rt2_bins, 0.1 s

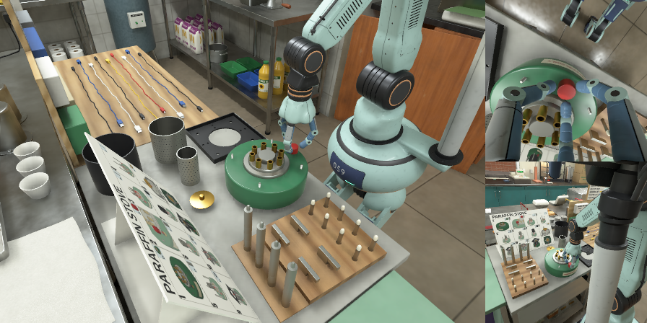R 276 -30 101, -1 0 -100, 3 100 0, 35, tips 0 -26 147, 22 13 146, -22 12 146. Base. Camera 789 478 627, -43 -64 -64, -83 56 0

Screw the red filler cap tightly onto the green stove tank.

0 128 128 127 128 128 132 209 128 128 128 128 128 128 128 128 128 128 128 128
